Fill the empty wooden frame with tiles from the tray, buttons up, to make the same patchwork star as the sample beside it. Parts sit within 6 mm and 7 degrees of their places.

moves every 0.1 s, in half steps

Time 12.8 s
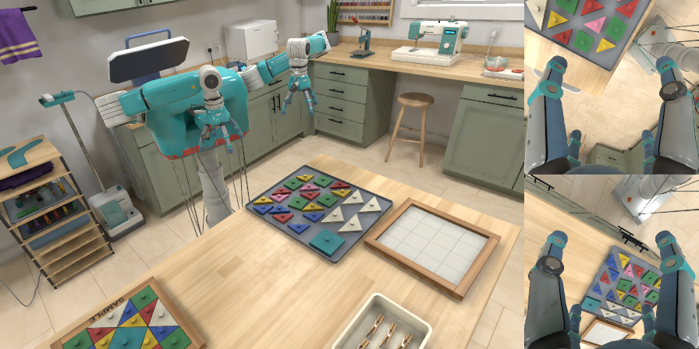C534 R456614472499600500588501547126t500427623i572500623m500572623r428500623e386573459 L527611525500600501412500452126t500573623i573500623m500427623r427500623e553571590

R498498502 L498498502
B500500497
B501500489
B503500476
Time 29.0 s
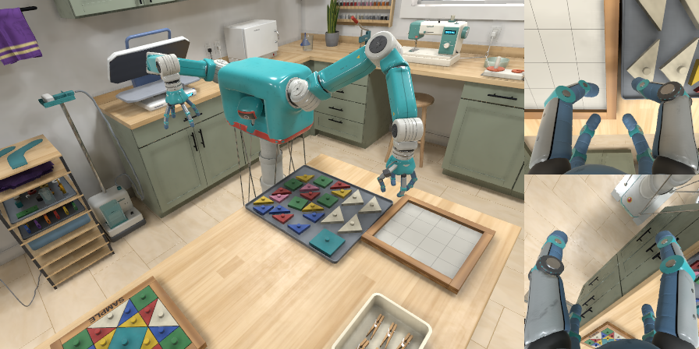C534 R410614527500600501568501427126t500427623i572500623m500572623r428500623e379573591 L598658447500600500400500503053t500539623i528500623m500472623r472500623e595562506

Lt500488500i495500500m500505500r505500500
Lt500488500i496500500m500504500r504500500
Lt500497500i496500499m500504499r504500499
Lt500488495i478500491m500522491r522500491
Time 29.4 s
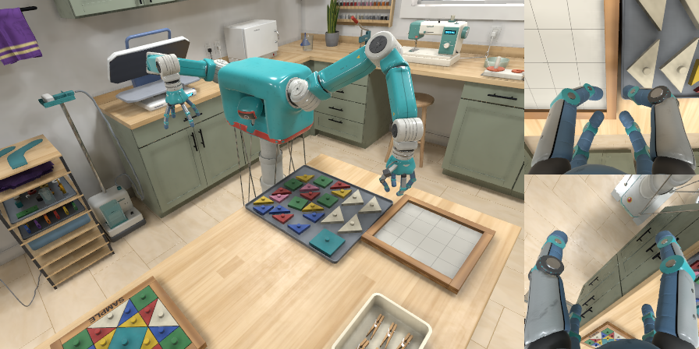C534 R410614527500600501568501427126t500427623i572500623m500572623r428500623e379573591 L598658447500600500400500503036t500528623i522500623m500478623r478500623e595562506

Lt500495500i499500500m500501500r501500500
L483500509500496500500t500490497i489500495m500511495r510500495
L459500519500492500500t500484493i483500490m500517490r517500490
L436502529500488500500t500502502i508500503m500492503r492500503e496484511
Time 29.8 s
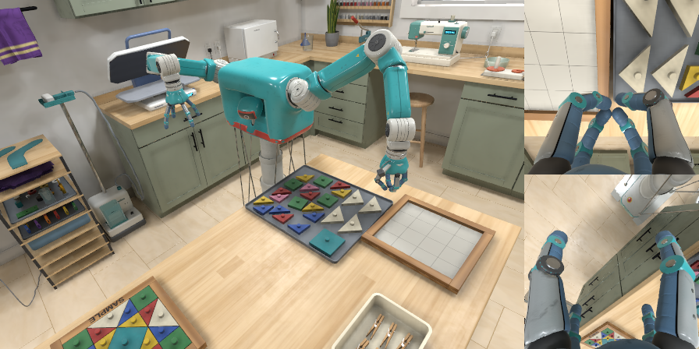C534 R410614527500600501568501427126t500427623i572500623m500572623r428500623e379573591 L592658450500600500400500499006t500513618i507500616m500493617r493500616e594561506

L419508538500486500500
L407514541500486500500
L404518546500484502500
L400520547500484502500t500501500
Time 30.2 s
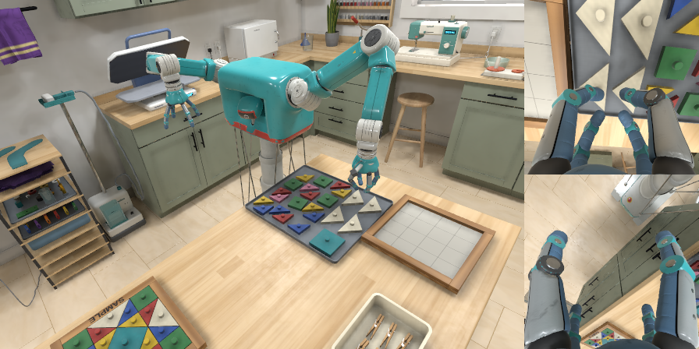C534 R410614527500600501568501427126t500427623i572500623m500572623r428500623e379573591 L571662459500600500401500488031t500523623i522500623m500478623r478500623e591557506

L400520547500484502500m500499500
L404518544500484502500
L411518541500484502500e492516465
L427516534500486502500
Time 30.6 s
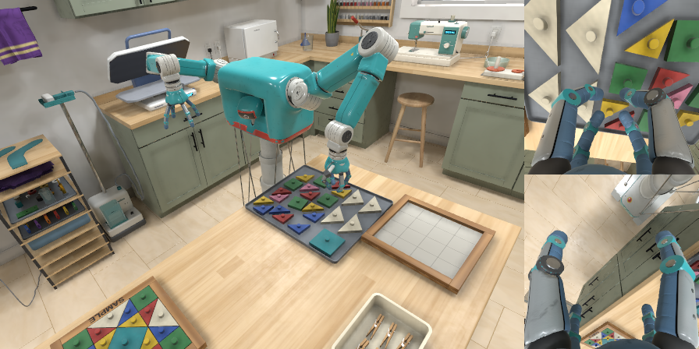C534 R410614527500600501568501427126t500427623i572500623m500572623r428500623e379573591 L551667469500600500403500477031t500522623i523500623m500478623r477500623e588558499

L445514525500486500500
L466510516500490500500
hold
L498498502
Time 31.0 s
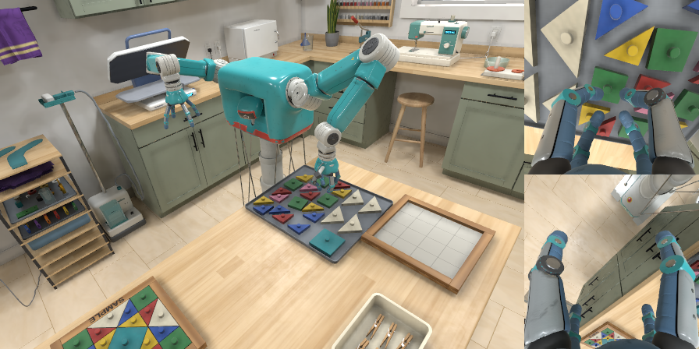C534 R410614527500600501568501427126t500427623i572500623m500572623r428500623e379573591 L545669471500600500404500472031t500522623i523500623m500478623r477500623e587561494

L502496502
hold
L506502501
L510508500
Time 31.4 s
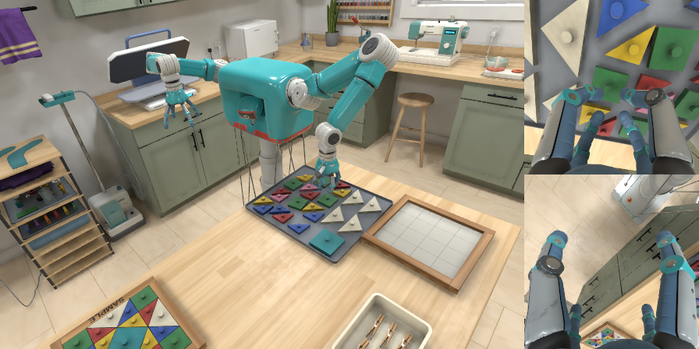C534 R410614527500600501568501427126t500427623i572500623m500572623r428500623e379573591 L545669471500600500404500472031t500522623i523500623m500478623r477500623e587561494

L510514500
L506522501
L502528502
L500530502
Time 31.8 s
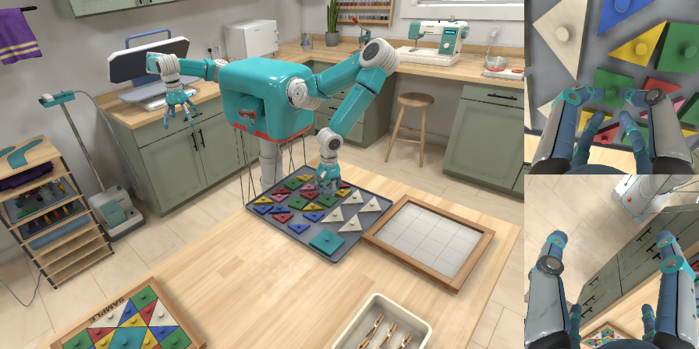C534 R410614527500600501568501427126t500427623i572500623m500572623r428500623e379573591 L546675471500600500404500472031t500522623i523500623m500478623r477500623e587564491

L500524502
L502516502
L502508500
L500502500500500502500
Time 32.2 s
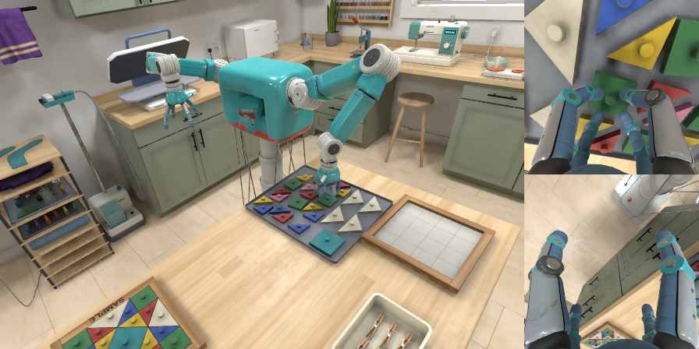C534 R410614527500600501568501427126t500427623i572500623m500572623r428500623e379573591 L547679471500600500404500472031t500522623i523500623m500478623r477500623e587567488

hold
hold
hold
L500500502
L500504500500500498500
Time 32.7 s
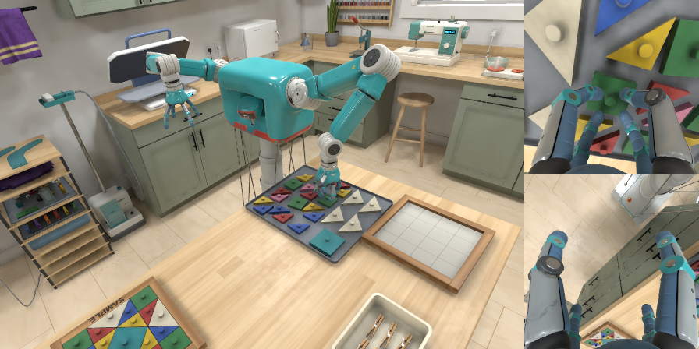C534 R410614527500600501568501427126t500427623i572500623m500572623r428500623e379573591 L546679471500600500404500472031t500522623i523500623m500478623r477500623e587567488

L500508500
L500508500
L502506502
L502506502
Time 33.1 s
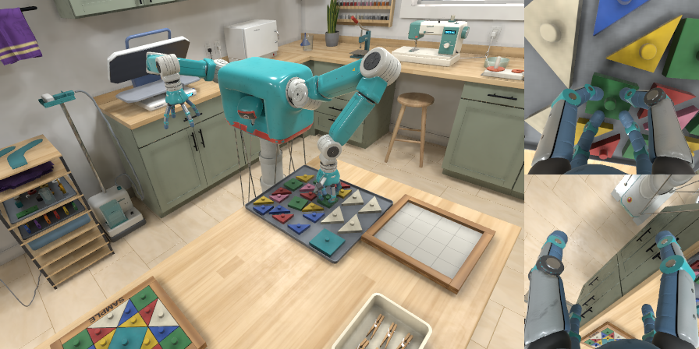C534 R410614527500600501568501427126t500427623i572500623m500572623r428500623e379573591 L546681471500600500404500472031t500522623i523500623m500478623r477500623e587569486

L500506500
L500498500
hold
hold
L500498502
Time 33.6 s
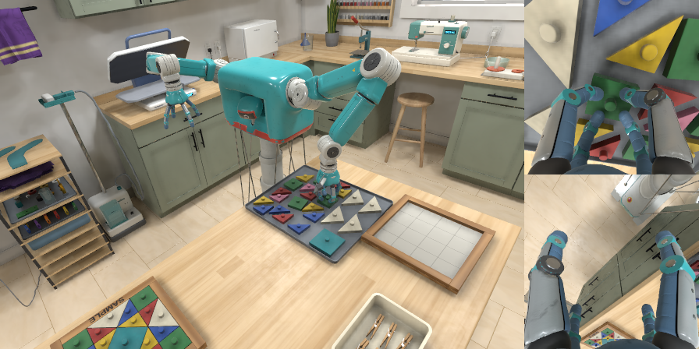C534 R410614527500600501568501427126t500427623i572500623m500572623r428500623e379573591 L546681471500600500404500472031t500522623i523500623m500477623r477500623e587570486

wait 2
L500496502t500498500i498500500m500501500r502500500
Lt500490500i490500500m500510500r510500500
L502496500t500498499i497500499m500503499r503500499
Lt500494498i491500497m500509497r509500497
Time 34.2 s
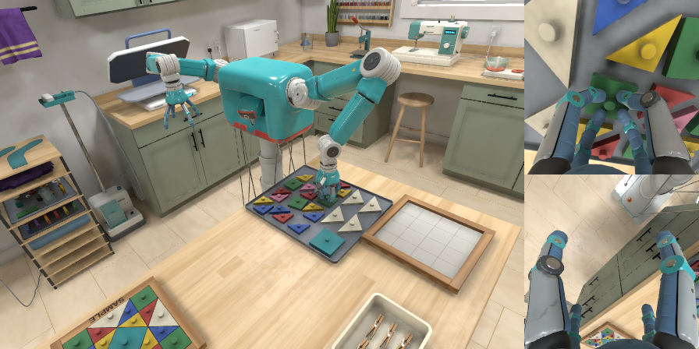C534 R410614527500600501568501427126t500427623i572500623m500572623r428500623e379573591 L546681471500600500404500472021t500517623i518500623m500482623r482500623e587569486

Lt500495500i494500500m500505500r505500500
L500500500t500497501i497500501m500503501r503500501
Lt500497501i497500501m500502501r502500501
L500498502t500500499i499500500m500501500r501500500
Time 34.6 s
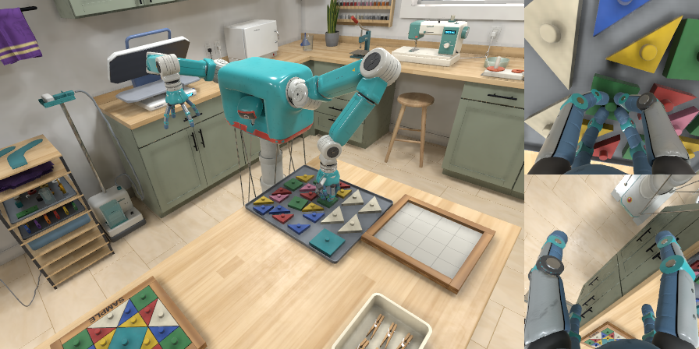C534 R410614527500600501568501427126t500427623i572500623m500572623r428500623e379573591 L546681471500600500404500472014t500513623i514500623m500486623r486500623e587570486

L500488502t500496498i494500497m500505497r506500497
L500474502t500495497i491500495m500508495r508500495
L500460500t500496498i493500496m500507496r507500496
L504452497t500496498i492500496
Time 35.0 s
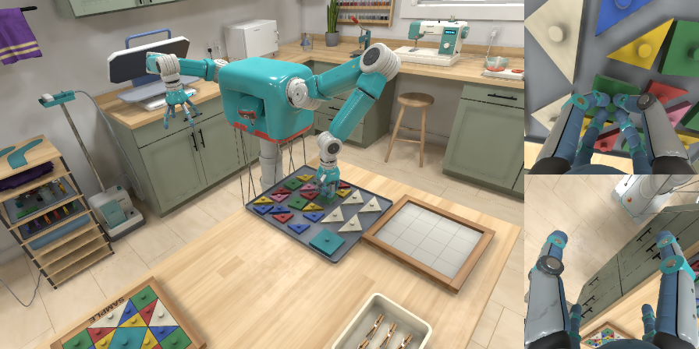C534 R410614527500600501568501427126t500427623i572500623m500572623r428500623e379573591 L546676471500600500404500472010t500512622i512500622m500488622r488500622e587566489

L521454491
L541462479498502498500t500495498m500507497r507500497
L562470468495502497500
L578478459495500497500i492500496
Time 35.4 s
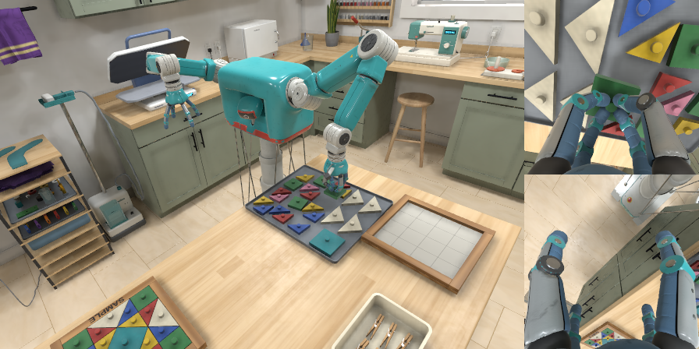C534 R410614527500600501568501427126t500427623i572500623m500572623r428500623e379573591 L554668467501600498404501473010t500512622i512500622m500488622r488500622e587558497

L588488453495500497500r508500496
L592494453495502495500t500495497m500508496
L594496452495502495500i491500495e516510510
L594496452495502495500
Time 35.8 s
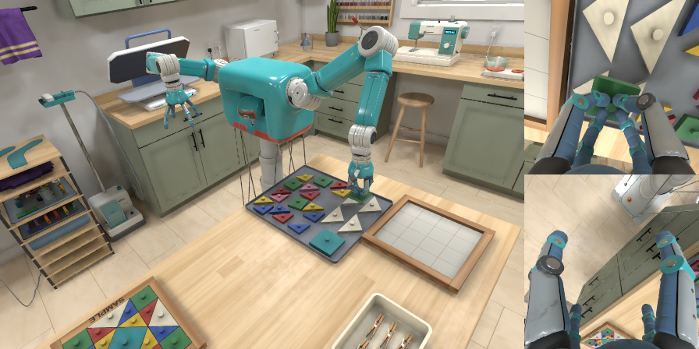C534 R410614527500600501568501427126t500427623i572500623m500572623r428500623e379573591 L574667456504600495404502473010t500511622i512500622m500488622r488500622e589557501

L594496452495502495500t500494497r509500496
L593496450495500495500m500509496
L593496450495500495500i491500495r509500495
L592496453495502497500i490500495
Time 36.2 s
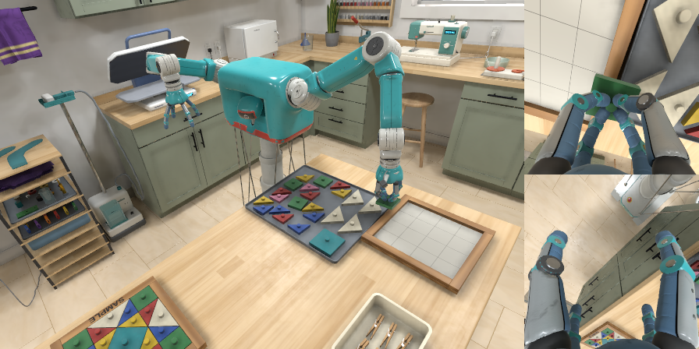C534 R410614527500600501568501427126t500427623i572500623m500572623r428500623e379573591 L594666445507599492404504473010t500511622i512500622m500488622r488500622e591561500

L594496452495502497500
L593496450495502495500m500510495r510500495
L591496451495502495500
L592496453495500495500
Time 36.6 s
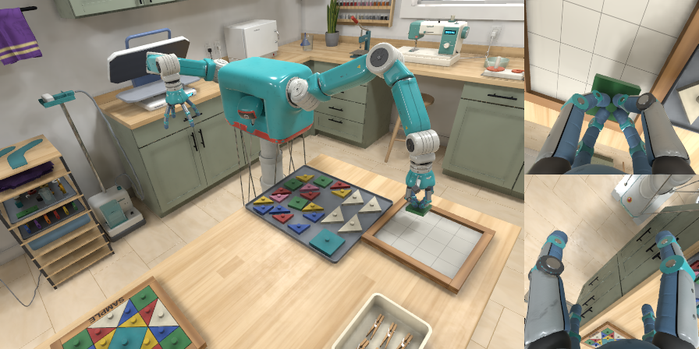C534 R410614527500600501568501427126t500427623i572500623m500572623r428500623e379573591 L615666434509599488404505474010t500511622i512500622m500488622r488500622e593569495

L594498452497500494500
L594500454497502494500
L582502458495502495500
L569504464495500495500
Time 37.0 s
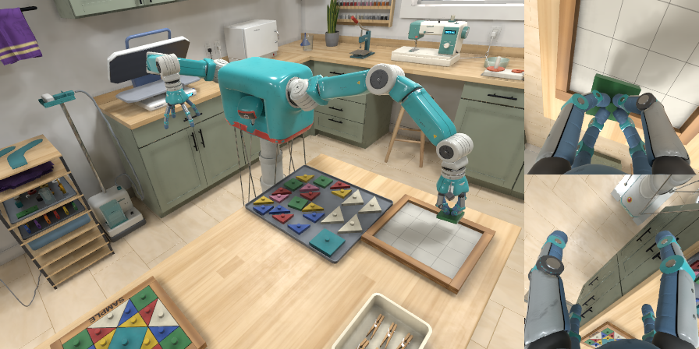C534 R410614527500600501568501427126t500427623i572500623m500572623r428500623e379573591 L634667424511598486404507474010t500511622i512500622m500488622r488500622e590581484

L558508470495500495500t500493496
L546514474495500495500e484578462
L532520483e499570484
L515524495
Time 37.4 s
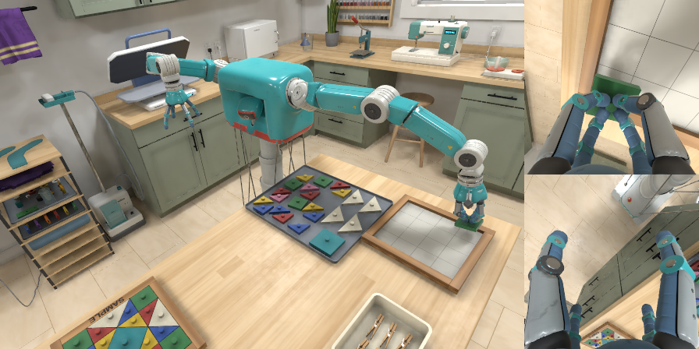C534 R410614527500600501568501427126t500427623i572500623m500572623r428500623e379573591 L644670418514598483404509475009t500511622i512500622m500488622r488500622e587597475

L506516501
L500506500
hold
hold
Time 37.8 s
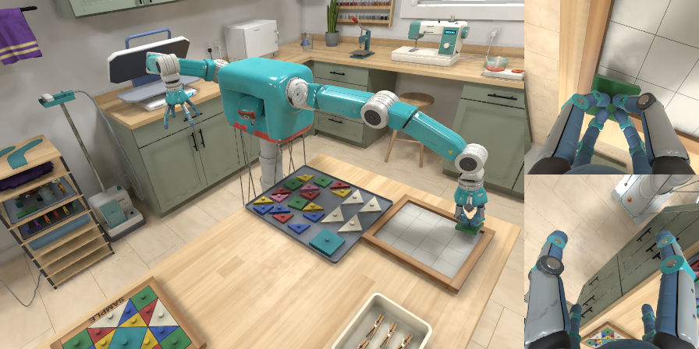C534 R410614527500600501568501427126t500427623i572500623m500572623r428500623e379573591 L644673418514597483404509474009t500511622i512500622m500488622r488500622e587599475

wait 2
Lt500494497i491500496m500508496r508500496
L500500500496500501500t500496498i494500497m500506497r506500497
L502504498492498501500t500497498i495500498m500504498r504500498
L502506498t500498499i497500499m500503499r503500499
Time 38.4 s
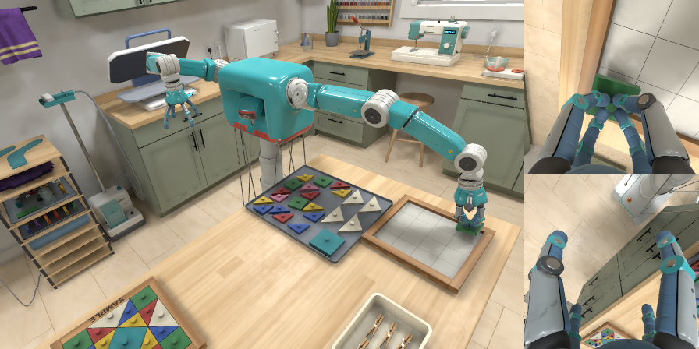C534 R410614527500600501568501427126t500427623i572500623m500572623r428500623e379573591 L644673417514597480404508473010t500512622i512500622m500488622r488500622e587598475

L500508500m500503499r502500499
L500508500t500498499i498500499m500502499
L500508500r502500499
L502508500t500499499m500502499
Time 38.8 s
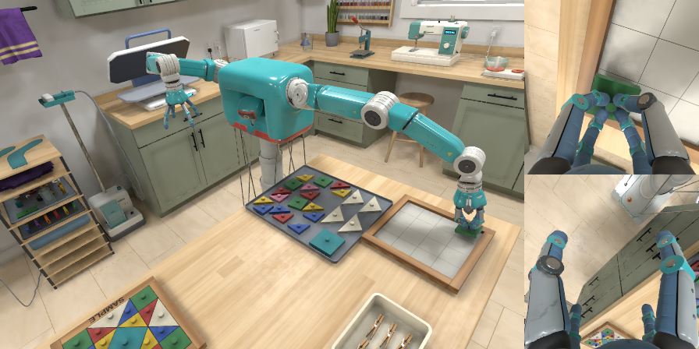C534 R410614527500600501568501427126t500427623i572500623m500572623r428500623e379573591 L644676417514597479404508473011t500512622i513500623m500487622r488500622e587600475

L504508501i498500499r501500499
L504508501
L502506500m500501499
L502504500t500499500r501500500
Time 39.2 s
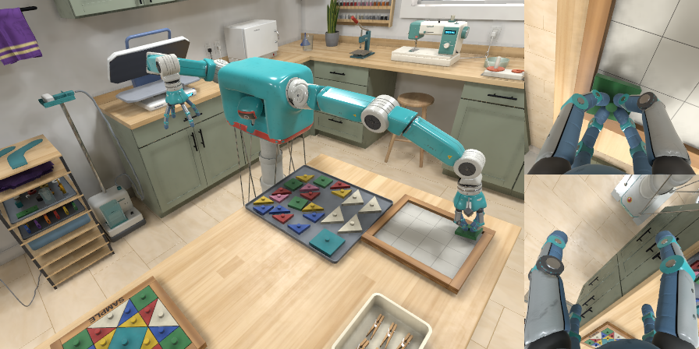C534 R410614527500600501568501427126t500427623i572500623m500572623r428500623e379573591 L645678417514597479404508473012t500512622i513500623m500487622r487500622e587603475

L504502497
L504502497
L504502497
L502504498
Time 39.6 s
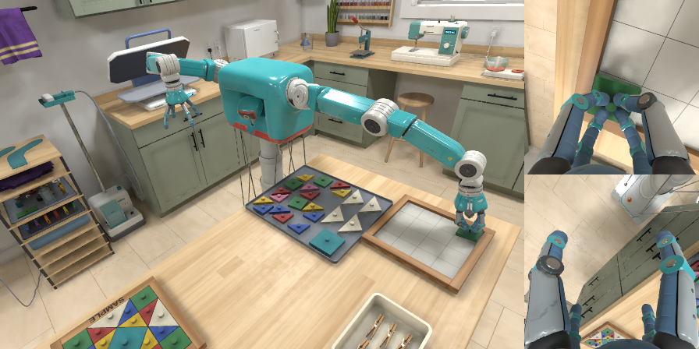C534 R410614527500600501568501427126t500427623i572500623m500572623r428500623e379573591 L645679416514597479404508473012t500513622i513500623m500487622r487500622e588607475

L502508500i498500499
L502510500
L500510502r499500501
Li496500498
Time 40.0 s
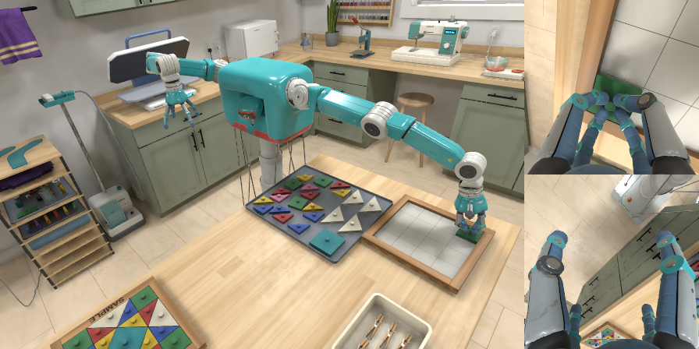C534 R410614527500600501568501427126t500427623i572500623m500572623r428500623e379573591 L646679416514597479404508473012t500512622i514500623m500486622r488500622e588609476

L500510502500500500500m501502499
L502500500
L500500500
Lm501502499
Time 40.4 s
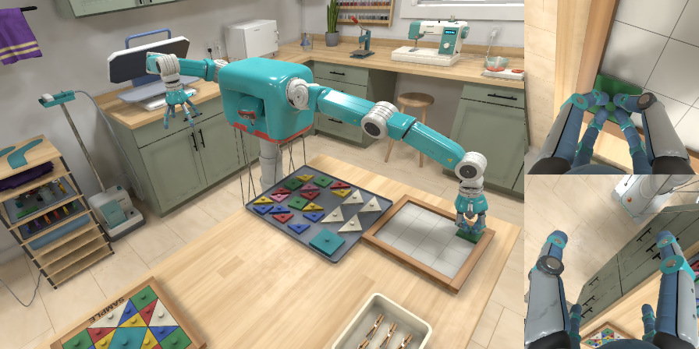C534 R410614527500600501568501427126t500427623i572500623m500572623r428500623e379573591 L646679416514597479404508473012t500512622i514500623m500486622r488500622e588609476

L500500502m501502499
Lm501502499
Lm501502499
Lm501502500
Li499500499m500501500r499500500
Lt500501500i501500500m500499500
Lt500502500i502500500m500498500r498500500
Lt500504500i503500500m500496499r496500500
Lt500505501i504500500m500496500r495500501
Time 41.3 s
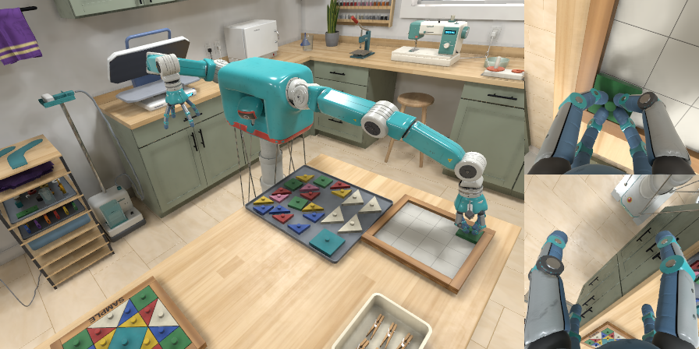C534 R410614527500600501568501427126t500427623i572500623m500572623r428500623e379573591 L646679416514597479404508473015t500513621i515500623m500485622r488500621e588608476

Lm500497500r495500501
Lt500504501m500499500r495500501
Lt500504501
Lr496500502
L500498500t500504501r496500502
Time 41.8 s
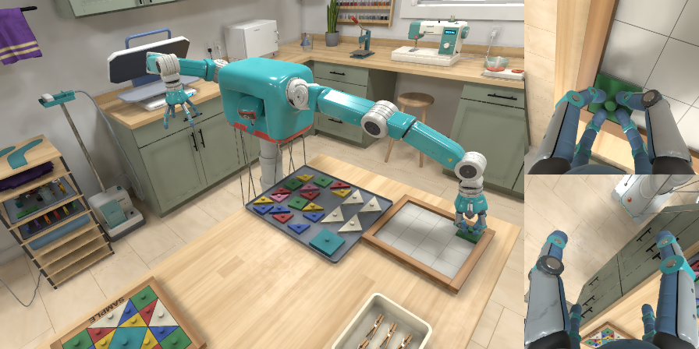C534 R410614527500600501568501427126t500427623i572500623m500572623r428500623e379573591 L646679416514597479404508473021t500517622i519500623m500483622r484500621e588608476

L500496500r496500502
L500492502
L500482502t500501500r496500501
L500470500t500499500i501500500r498500501
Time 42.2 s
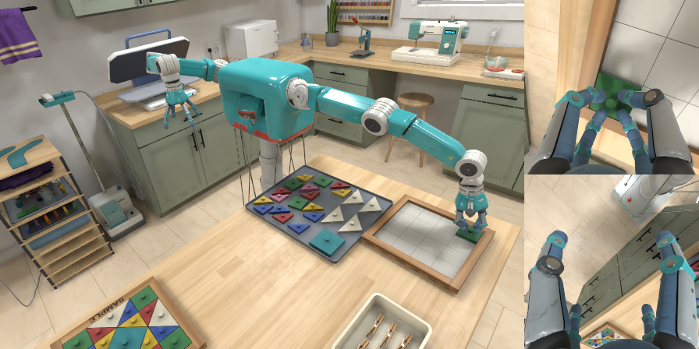C534 R410614527500600501568501427126t500427623i572500623m500572623r428500623e379573591 L645677416514597479404508473024t500520622i519500623m500483622r481500623e588606475

L502466500m500499501
L502470500m500498501
L500480502t500500501
Lt500501501
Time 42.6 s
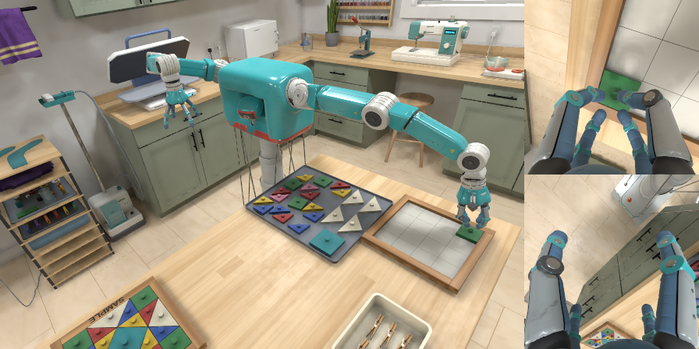C534 R410614527500600501568501427126t500427623i572500623m500572623r428500623e379573591 L645672416514597479404508473024t500519623i520500623m500481623r481500623e588601475

hold
hold
L479488509500494502500e504446512
L455478520501490504500
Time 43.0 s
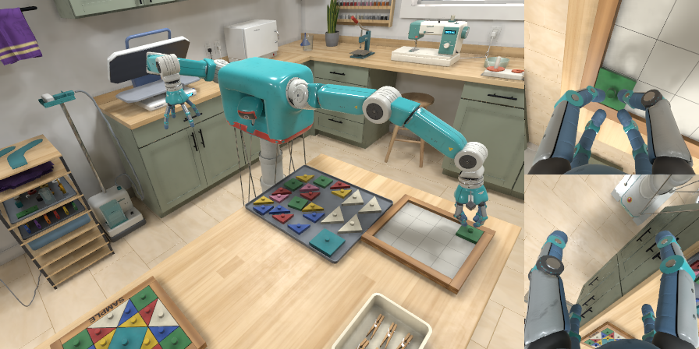C534 R410614527500600501568501427126t500427623i572500623m500572623r428500623e379573591 L642670418514597480405507470025t500519623i520500623m500481623r481500623e588596476

L429474526501490504500
L415486536501488506500
L407494537501488506500
L403498540503486506500
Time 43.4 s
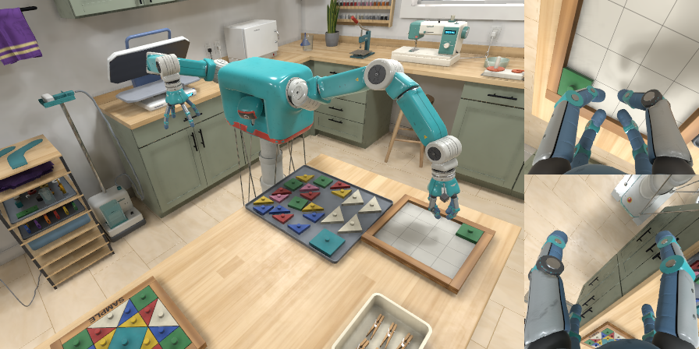C534 R410614527500600501568501427126t500427623i572500623m500572623r428500623e379573591 L624668425512598482408504461025t500519623i520500623m500481623r481500623e590575486

L402498542503486506500
L402498542503486506500
L402498542503486508500
L402498544503486508500
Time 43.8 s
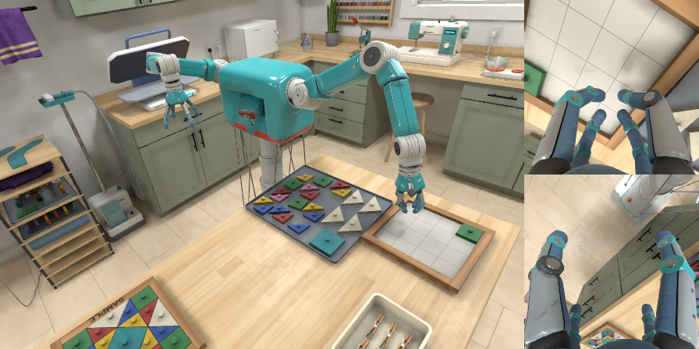C534 R410614527500600501568501427126t500427623i572500623m500572623r428500623e379573591 L602667434510598485412502452025t500519623i520500623m500481623r481500623e587564491

L402498544503484506500
L402500542503484506500
L403500540503486508500
L403498540505486507500e478480500
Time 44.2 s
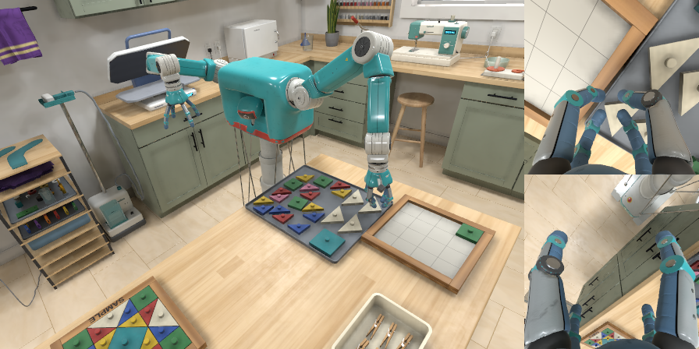C534 R410614527500600501568501427126t500427623i572500623m500572623r428500623e379573591 L580668444508599489418500443025t500519623i520500623m500481623r481500623e581557492

L404496542505484505500e475482498
L404496542503484506500
L401498540503484506500
L401498540505484505500
